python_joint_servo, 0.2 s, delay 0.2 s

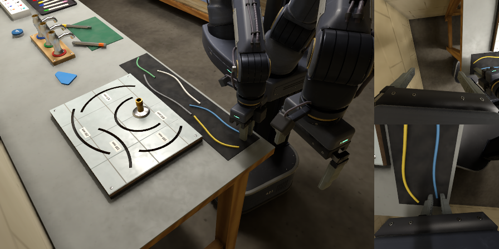R joints -70 82 -13 50 7 64 131, 307 343 13, -1 4 -100, -93 -36 0, 18. L joints 33 19 -14 70 -10 78 -44, 373 581 204, 0 0 -100, 0 -100 0, 110. Torso joints 517. Camera 712 802 666, -30 -63 -72, -89 46 -4
right.servo_j([-1.214, 1.438, -0.229, 0.881, 0.126, 1.119, 2.283])
right.gripper.move(0.018)
left.servo_j([0.569, 0.329, -0.237, 1.217, -0.174, 1.358, -0.768])
left.gripper.move(0.110)
torso.move(0.517)

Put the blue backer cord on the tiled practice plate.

right.servo_j([-1.214, 1.437, -0.230, 0.878, 0.124, 1.123, 2.281])
right.gripper.move(0.013)
